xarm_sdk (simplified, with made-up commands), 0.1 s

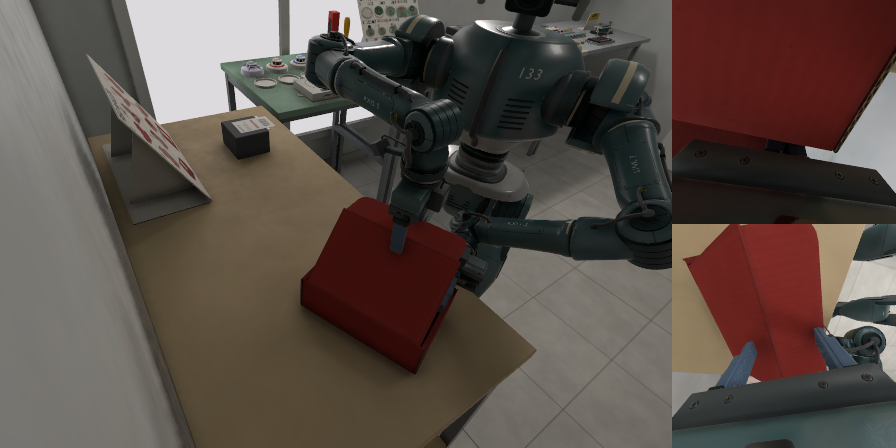R 466 9 193, -11 -1 -99, -99 -5 11, 81. L 504 107 104, 99 12 -8, -13 99 -10, 2. Base. Camera 958 153 620, -65 -39 -66, -57 82 8
right.set_servo_cartesian([465.9, 8.5, 193.2, 173.4, -0.3, -87.2])
right.set_gripper_position(623)
left.set_servo_cartesian([504.5, 107.2, 104.5, -128.8, 83.0, -121.7])
left.set_gripper_position(18)
base.move(0.0, 0.0, 0.0)

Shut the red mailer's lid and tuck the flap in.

right.set_servo_cartesian([466.4, 12.1, 180.2, 173.7, -0.2, -87.4])
left.set_servo_cartesian([505.2, 108.6, 97.9, -146.9, 81.8, -138.7])
left.set_gripper_position(0)
